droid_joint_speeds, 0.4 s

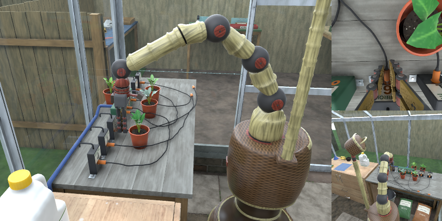R joints -16 29 15 74 0 60 12, 699 189 50, 5 0 -100, -6 100 0, 13. Torso joints 60. Base. Camera 343 1241 691, 13 -88 -45, -99 -15 0

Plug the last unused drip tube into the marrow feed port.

[0.02, 0.11, -0.05, -0.14, 0.01, 0.09, -0.01, 1.00, 0.000, 0.000, 0.000, 0.002]
